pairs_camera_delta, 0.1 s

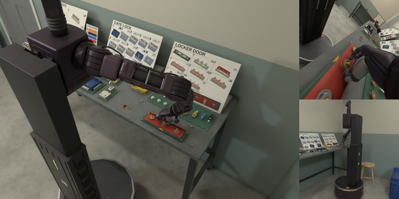R 79 129 1293, 0 72 69, -88 -33 34, 18, tips 13 18 90, 14 60 92, 5 38 53, -9 35 47, -18 35 43. Base. Camera 1803, 0 -73 -68

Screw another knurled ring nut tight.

position x=-1 y=+1 z=+0 rotation rx=-0.4 ry=-23.4 rz=-21.8 grip=-1 thumb thumb_x=+0 thumb_y=+0 thumb_z=+0 middle middle_x=+0 middle_y=-1 middle_z=+4 ring ring_x=+0 ring_y=+0 ring_z=+2 little little_x=+0 little_y=-1 little_z=+1 | base forward=+0 left=+0 turn_left=+0.0
